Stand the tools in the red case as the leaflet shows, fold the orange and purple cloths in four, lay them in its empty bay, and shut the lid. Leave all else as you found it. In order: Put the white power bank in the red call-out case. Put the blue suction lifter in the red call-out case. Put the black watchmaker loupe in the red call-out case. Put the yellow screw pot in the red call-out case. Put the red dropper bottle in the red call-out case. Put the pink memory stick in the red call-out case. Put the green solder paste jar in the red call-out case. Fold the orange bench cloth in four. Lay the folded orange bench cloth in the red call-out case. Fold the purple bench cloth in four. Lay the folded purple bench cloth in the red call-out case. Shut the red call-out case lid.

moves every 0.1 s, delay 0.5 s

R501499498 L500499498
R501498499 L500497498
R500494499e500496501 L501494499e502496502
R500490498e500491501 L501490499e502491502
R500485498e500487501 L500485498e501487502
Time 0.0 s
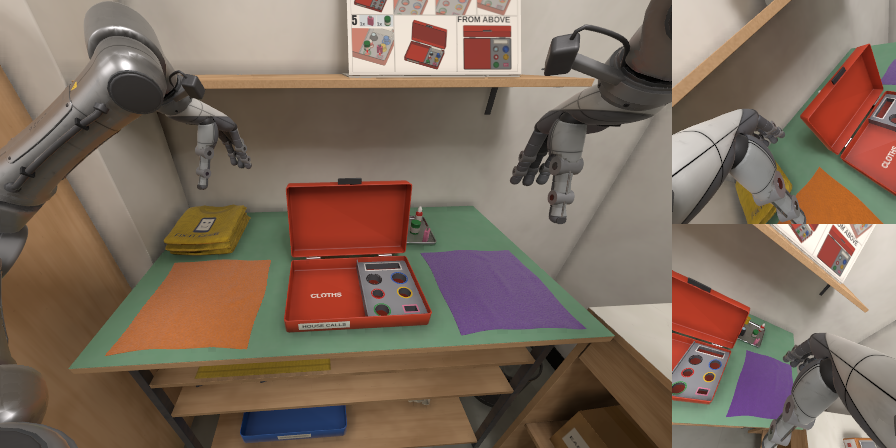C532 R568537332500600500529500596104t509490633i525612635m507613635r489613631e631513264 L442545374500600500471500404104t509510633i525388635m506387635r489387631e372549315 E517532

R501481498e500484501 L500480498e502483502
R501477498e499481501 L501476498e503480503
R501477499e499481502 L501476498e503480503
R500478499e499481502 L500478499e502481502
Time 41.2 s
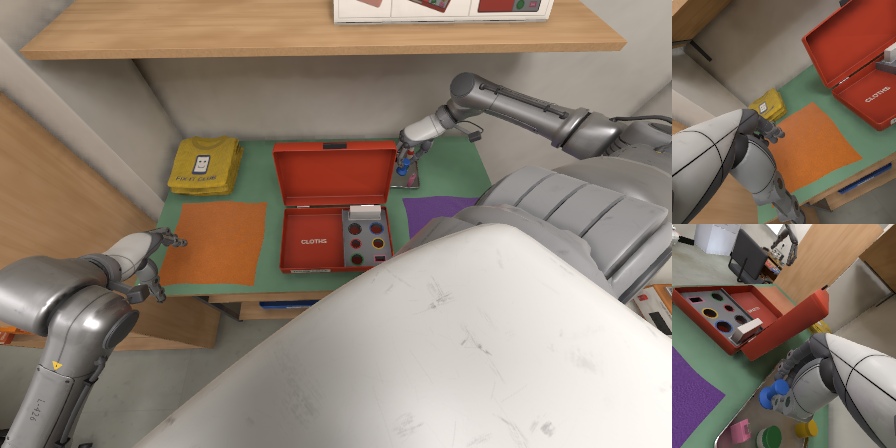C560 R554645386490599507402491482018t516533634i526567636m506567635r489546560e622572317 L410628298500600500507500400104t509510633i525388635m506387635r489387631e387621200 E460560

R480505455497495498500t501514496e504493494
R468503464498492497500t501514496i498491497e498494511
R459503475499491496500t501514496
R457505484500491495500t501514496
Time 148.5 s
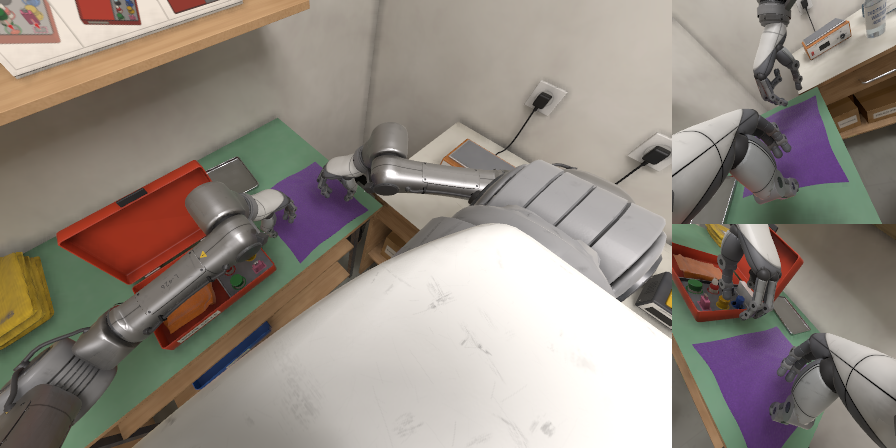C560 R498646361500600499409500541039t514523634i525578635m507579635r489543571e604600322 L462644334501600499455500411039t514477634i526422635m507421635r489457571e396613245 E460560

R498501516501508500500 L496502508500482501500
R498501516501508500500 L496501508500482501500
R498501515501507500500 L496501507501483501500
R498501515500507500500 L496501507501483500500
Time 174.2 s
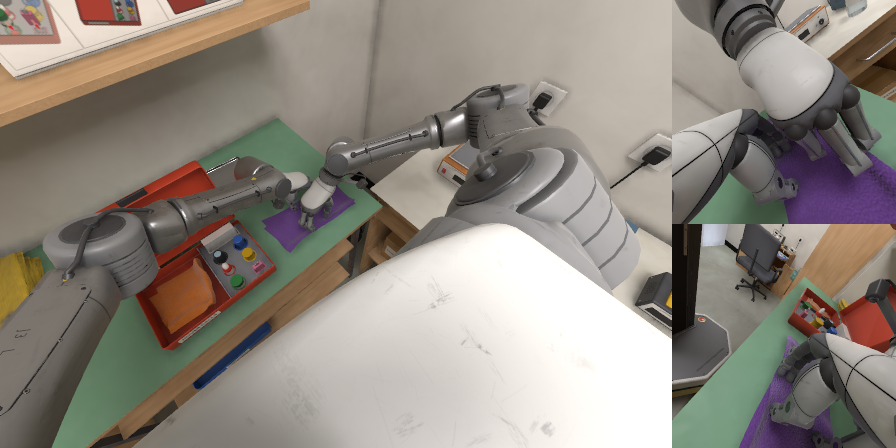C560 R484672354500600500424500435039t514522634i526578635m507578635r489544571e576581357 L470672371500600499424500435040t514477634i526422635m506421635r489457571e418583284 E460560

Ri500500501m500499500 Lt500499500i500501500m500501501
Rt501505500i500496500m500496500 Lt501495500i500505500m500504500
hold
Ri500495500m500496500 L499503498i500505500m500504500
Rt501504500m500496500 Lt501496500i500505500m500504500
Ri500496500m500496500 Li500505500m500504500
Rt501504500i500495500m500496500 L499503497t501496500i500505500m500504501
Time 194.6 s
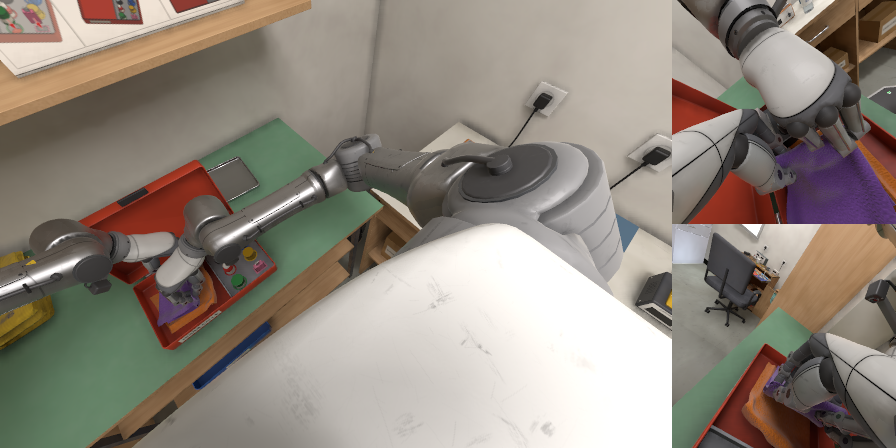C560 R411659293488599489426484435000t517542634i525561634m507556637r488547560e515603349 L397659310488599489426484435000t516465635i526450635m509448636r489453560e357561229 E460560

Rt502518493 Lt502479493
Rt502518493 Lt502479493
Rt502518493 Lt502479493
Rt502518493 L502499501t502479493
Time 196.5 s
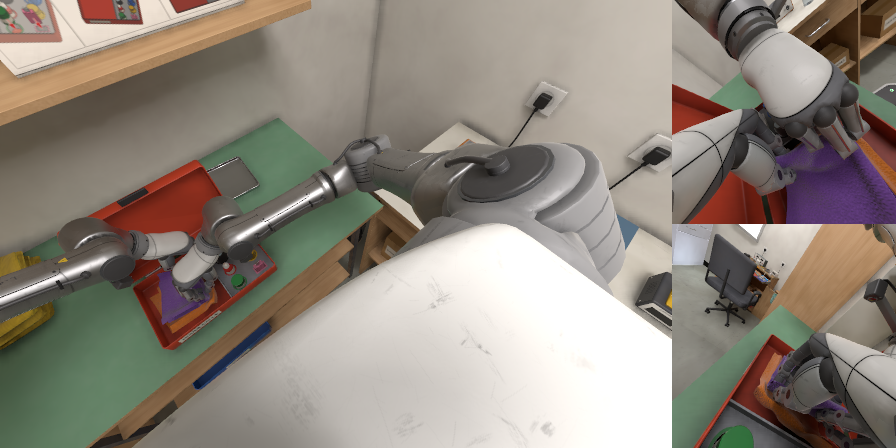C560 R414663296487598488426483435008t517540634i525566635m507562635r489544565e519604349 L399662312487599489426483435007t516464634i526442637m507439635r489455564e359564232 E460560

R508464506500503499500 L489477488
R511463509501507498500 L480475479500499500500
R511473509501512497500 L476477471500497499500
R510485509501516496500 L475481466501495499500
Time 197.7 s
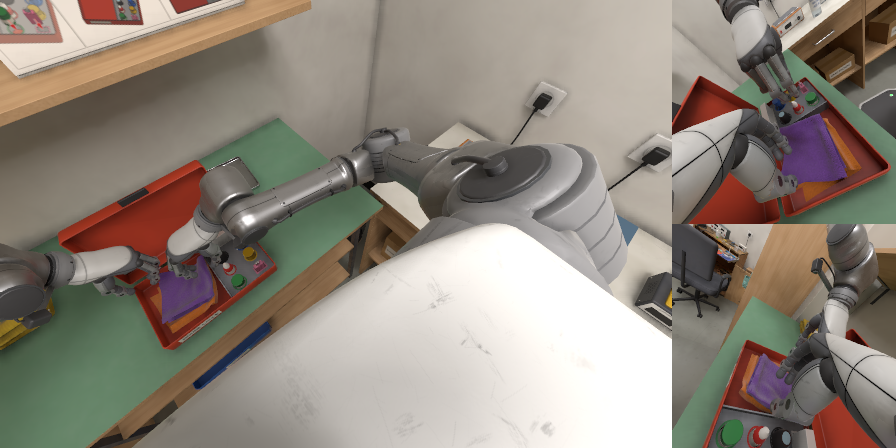C560 R422640305491599495407490464030t515527634i526574635m507574635r489543571e529604352 L382644290492599492434489426030t515473634i525426635m507426635r489457571e351546200 E460560

R507493508501513497500e496499497 L487495474502494499500
R505495505501508498500 L492497483501496499500
R504499502501504499500 L498499492
L500498499
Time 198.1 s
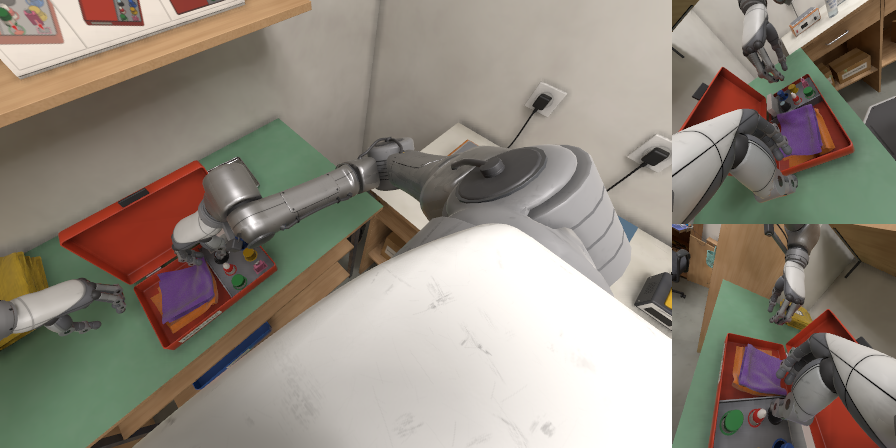C560 R425635310496600498401496490030t515527634i526574635m507574635r489543571e530607351 L373642273497600497445496417030t515473634i525426635m507426635r489457571e354540180 E460560

hold
hold
R498492503501504501500t500497500i500503500m500503500
R495484507501509502500t499494500i500506500m500506500
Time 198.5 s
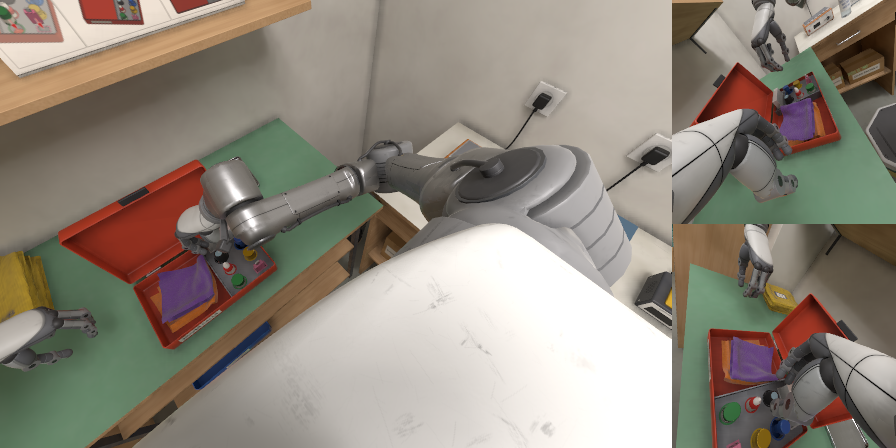C560 R428633313500600500400500507030t515527634i526574635m507574635r489543571e529607350 L367640263500600500452500412030t515473634i525426635m507426635r489457571e356537172 E460560

R493477511501513503500t499491500i500509500m500509500
R491474513502516504500t498489500i500511500m500511500
R490472514502517505500t498489500i500511500m500511500
R489472514502517505500t498489500i500511500m500511500
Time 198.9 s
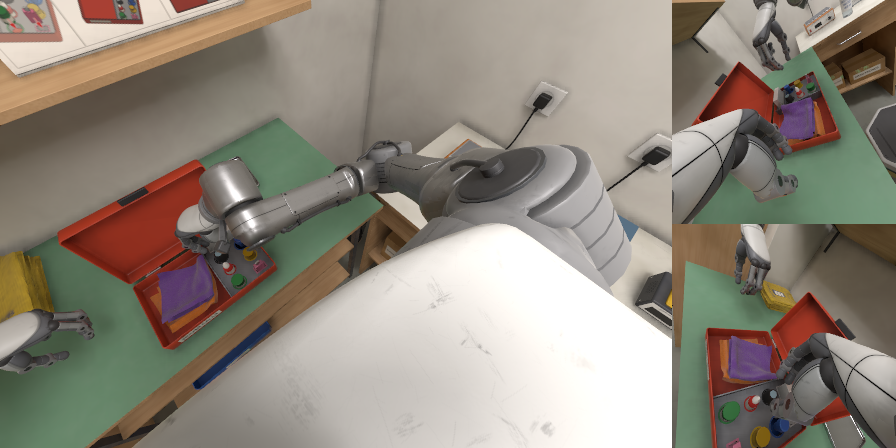C560 R428633313500600500400500508030t515527634i526574635m507574635r489543571e528607349 L367640263500600500452500412030t515473634i525426635m507426635r489457571e356537172 E460560

R490472514502517504500t498489499i500511500m500511500
R489472514502517504500t498489499i500511500m500511500
R486473518502517504500t499492500
R482476523503517504500
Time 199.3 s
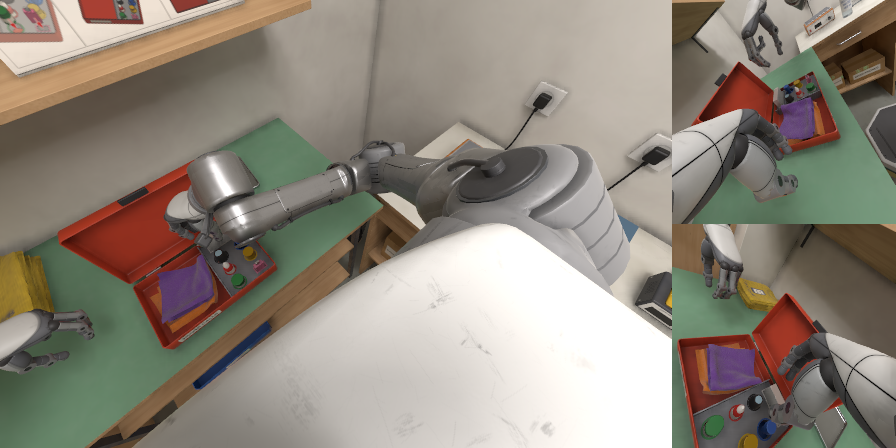C560 R423623318495600503404494528052t513517634i526585635m507585635r489543571e522607349 L367640263500600500452500412030t515473634i525426635m507426635r489457571e356537172 E460560

R475483529502515503500e475485501
R470490533501512502500e478483503
R469495536501509501500
R471498535501507501500
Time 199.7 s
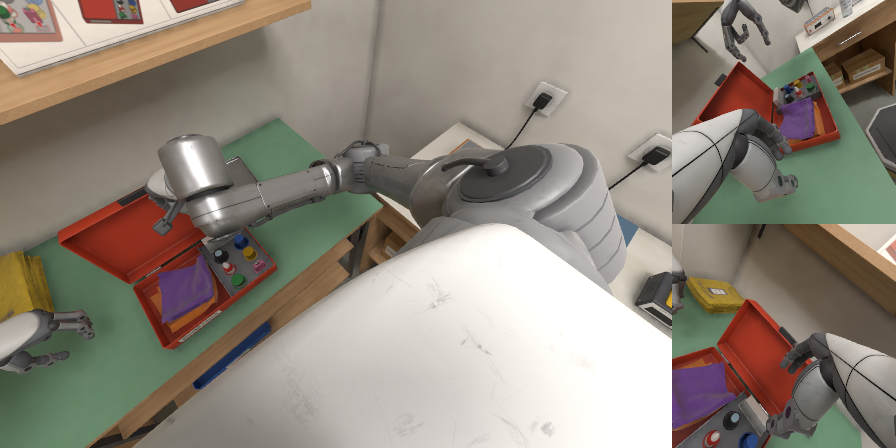C560 R418611325490599507415488552080t511503634i526599635m507599635r489543571e511604347 L367640263500600500452500412030t515473634i525426635m507426635r489457571e356537172 E460560

R477500527501505501500
R484500519501503501500
R492499510
hold
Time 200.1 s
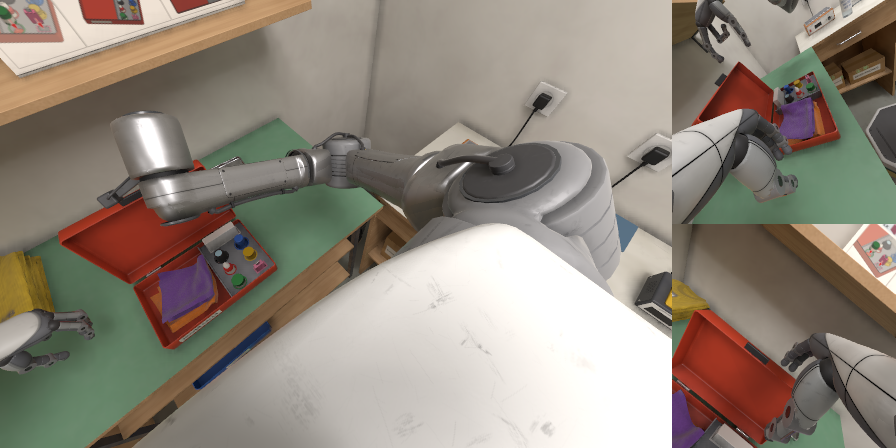C560 R406605339488599511429484568084t510500634i526601635m507601635r489543571e502598348 L367640263500600500452500412030t515473634i525426635m507426635r489457571e356537172 E460560

hold
hold
R502500500500500500500
hold
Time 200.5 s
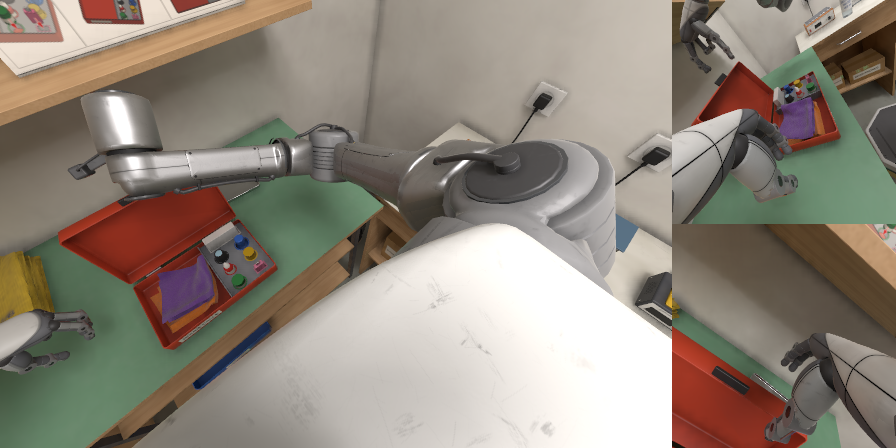C560 R396604349489599512433484573084t510501634i526601635m507601635r489543571e497595347 L367640263500600500452500412030t515473634i525426635m507426635r489457571e357537172 E460560

R502505499t500502500i500496500m500496500
R503515497t501505500i500492500m500493500
R505524497t501509500i500489500m500490500
R505527497500501501500t502510500i500494500m500489500e509512496
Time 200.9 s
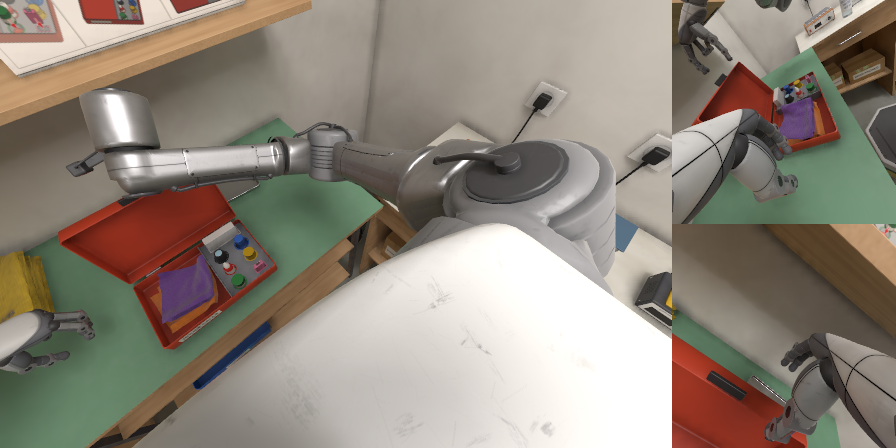C560 R396605350489599513433483573084t510501634i526601635m507601635r489543571e497595348 L367640263500600500452500412030t515473634i525426635m507426635r489457571e356537172 E460560

R508523494501501501500t502510500i500495500m500495500
R512513488503500502500t501503500i500496500m500496500
R519504480505500505500t501503500i500496500
R526496473507500507500t500508499i500495500m500494499r500500499
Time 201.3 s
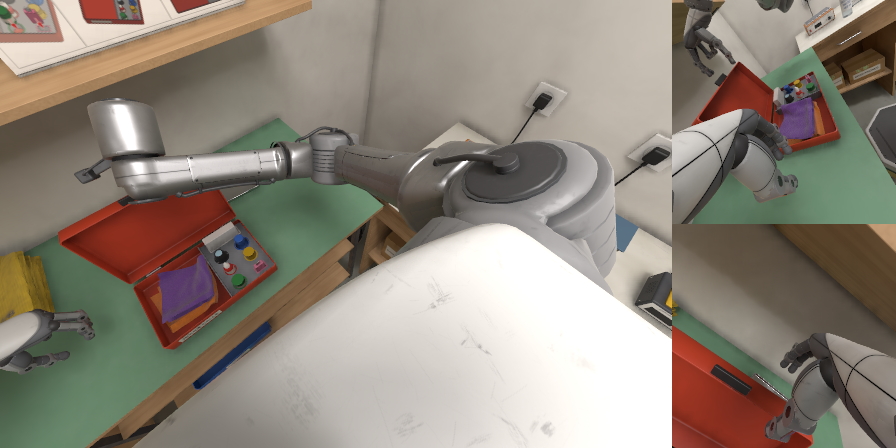C560 R396611349489599513433483573072t511505634i526593635m507594635r489543571e499598346 L367640263500600500452500412030t515473634i525426635m507426635r489457571e357537172 E460560

R531497468508500507500t501522497i499490499m500488498r500500497e519516494
R533502466508500507500t502530493i499486498m499485496e520517492
R532509467508500507500t499493501i500503501m500504501r500500501e521520489
R531515467508500507500t497482502i501508501m500510502e521521487
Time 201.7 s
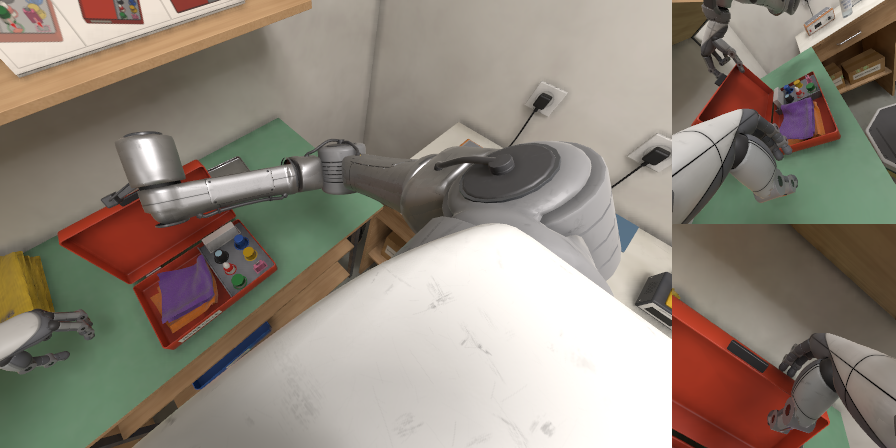C560 R401617344485597517435477572059t512513634i526588635m507588635r489543571e505604344 L367640263500600500452500412030t515473634i525426635m507426635r489457571e357536172 E460560

R529520468508500507500t496479502i501509501m500511502e522520486
R528523470508501507500t499492501i500503500m500503501r500500501e523518485 L502499500
R527527473508501507500t500499500m500499500e524517485
R525532475509500507500i500499500e525516485
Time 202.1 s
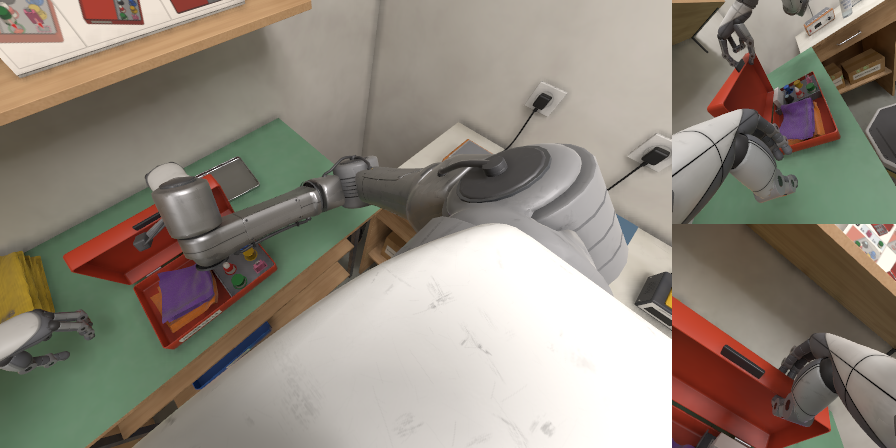C560 R413618330474592529438461568032t516531632i525579635m506579634r489543569e514613341 L367640263500600500452500412030t515473634i525426635m507426635r489457571e356537172 E460560

R522535477509500507500t500502500e523515486
R520537480508500508500e520513486
R517540483508500507500e517511487
R514541485508500507500e513510486
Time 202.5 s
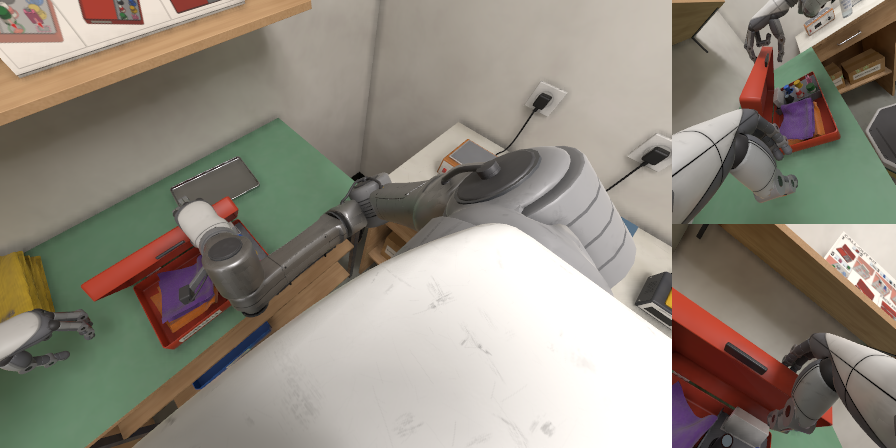C560 R425628318464584540444446563059t512513634i526588636m507588636r489543571e524621334 L367640263500600500452500412030t515473634i525426635m507426635r489457571e356537172 E460560

R512534488507500507500e509508488
R510520491505499505500
R508510493503499503500
R506506495
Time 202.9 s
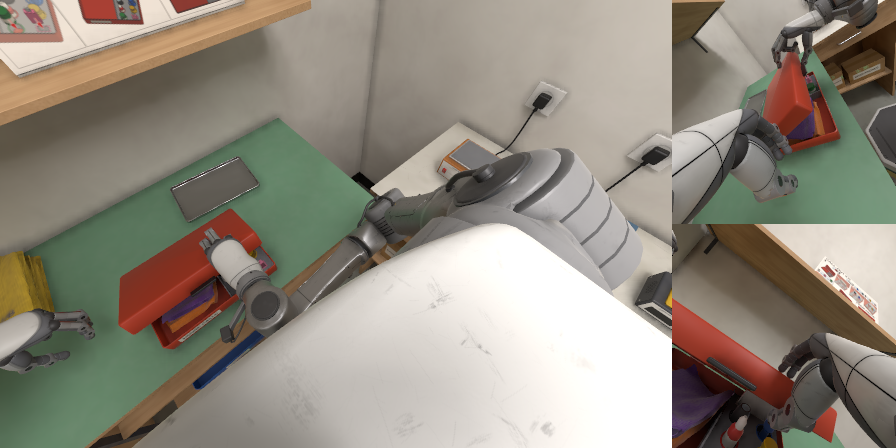C560 R432643309455573551451432555056t513514634i526587636m507587635r489543571e533627328 L367640263500600500452500412030t515473634i525426635m507426635r489457571e356537172 E460560

R506505495
R506505494t500501500
R506504494
R507504494t500502499
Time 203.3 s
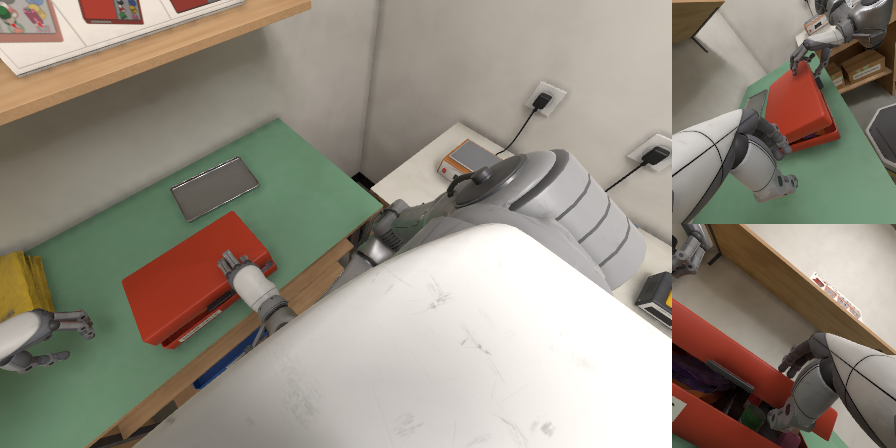C560 R436653305448564557457424548056t513514634i526587636m507587635r489543571e536630324 L367640263500600500452500412030t515473634i525426635m507426635r489457571e356537172 E460560

R507499495497500497500
R506491495493500493500t500499500
R505485496490500490500e501499502
R504484496487500489500e499499502
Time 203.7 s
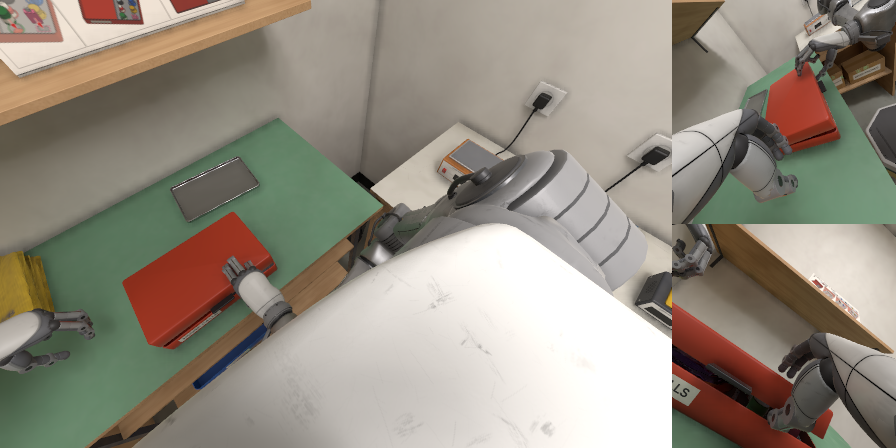C560 R438656303448564556457424548056t513515634i526587636m507587635r489543571e538631322 L367640263500600500452500412030t515473634i525426635m507426635r489457571e356537172 E460560

R504487497486500488500e498500500
R504492497487500488500t500501500e497501498
R503496498487501488500e496501497
R502497499487501488500e494501496
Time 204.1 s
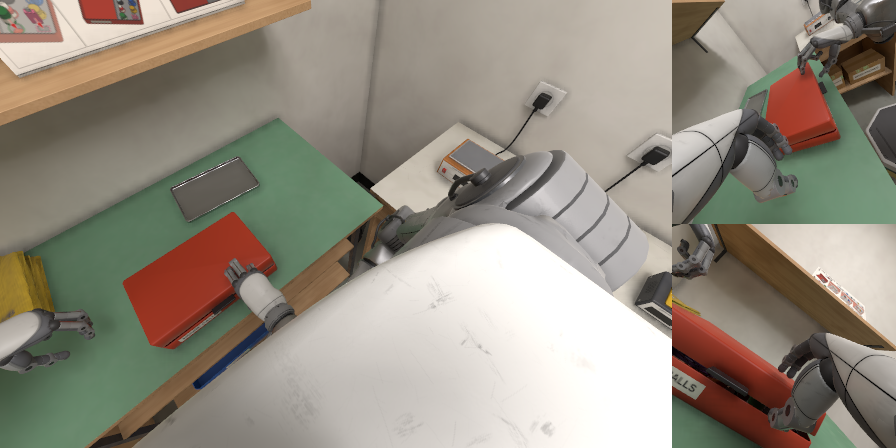C560 R440654300455574550450433555056t513515634i526587636m507587635r489543571e539631321 L367640263500600500452500412030t515473634i525426635m507426635r489457571e356537173 E460560

R502497499488500489500
R503498498491500492500
R502498499494500495500
hold
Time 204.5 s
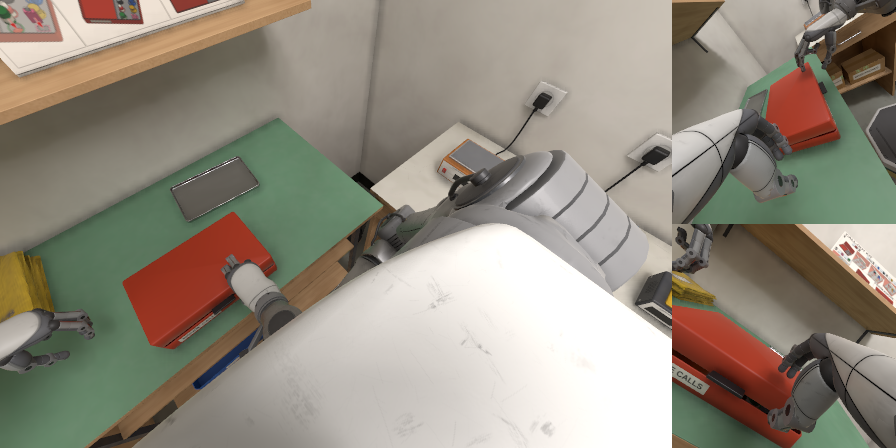C560 R442651299470590533440456567056t513515634i526587636m507587635r489543571e539631321 L367640263500600500452500412030t515473634i525426635m507426635r489457571e356537173 E460560

hold
hold
R502501500
R502503500
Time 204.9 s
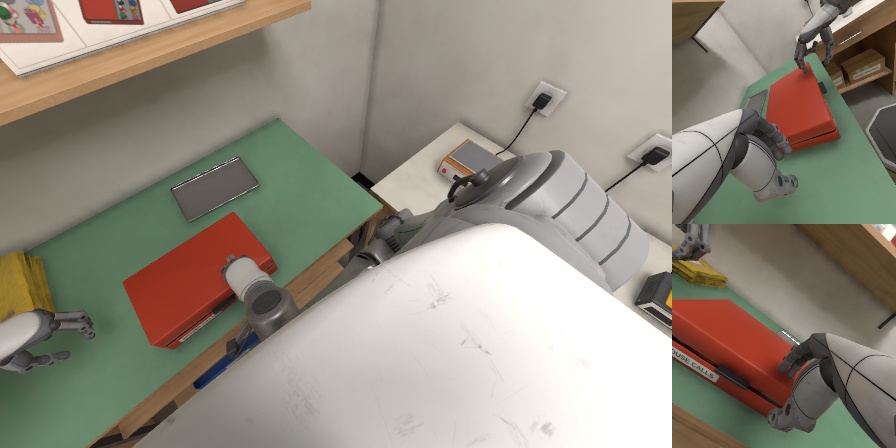C560 R443651298483597519435474572056t513515634i526587636m507587635r489543571e537632319 L367640263500600500452500412030t515473634i525426635m507426635r489457571e356537173 E460560

R501505500
R501505500
R502505500
R502505499
R502507500e499499502
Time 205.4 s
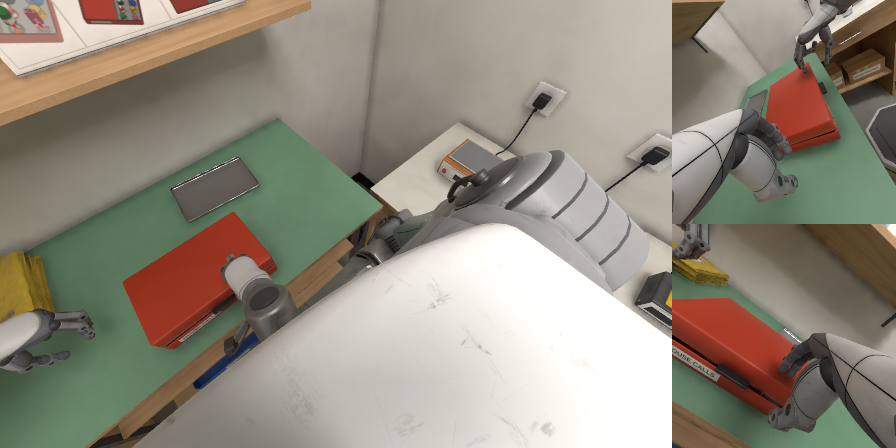C560 R443651298483597519435474572056t513515634i526587636m507587635r489543571e537632319 L367640263500600500452500412030t515473634i525426635m507426635r489457571e356537173 E460560

R501508500
R501509500
R501510501
R501510501
